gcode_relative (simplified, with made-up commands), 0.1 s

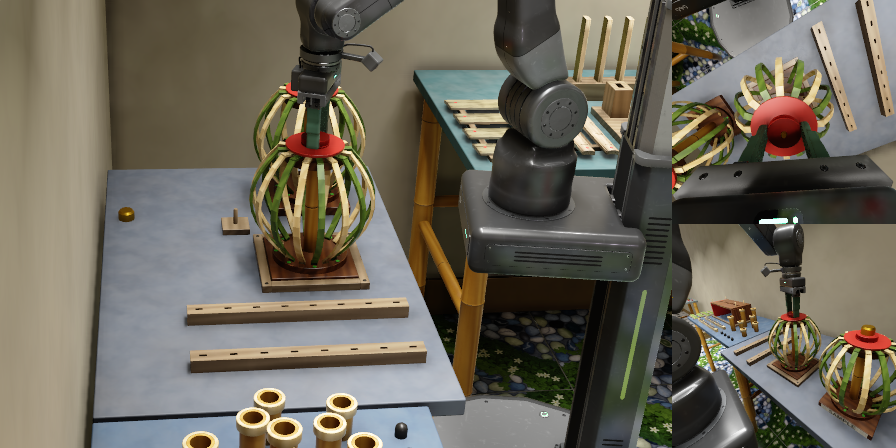R 442 88 1009, 0 0 -100, 20 98 0, 47. Base. Camera 410 1807 1742, 0 -89 -46, -100 -2 5

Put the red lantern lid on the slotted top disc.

G91 G1 X-0.3 Y-0.5 Z-1.9 A0.0 B0.0 C0.0 S36.8
